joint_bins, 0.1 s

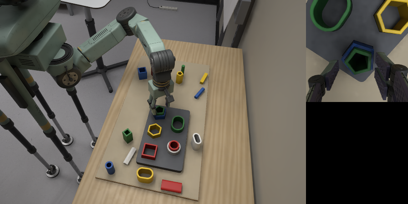R joints -49 109 74 109 67 98 -8, 660 -68 89, 1 1 -100, -83 -56 -1, 57. Torso joints 587. Base. Camera 724 -618 820, -10 61 -79, 98 17 0

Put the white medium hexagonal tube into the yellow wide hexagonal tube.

120 129 125 128 126 131 127 121 128 128 128 128
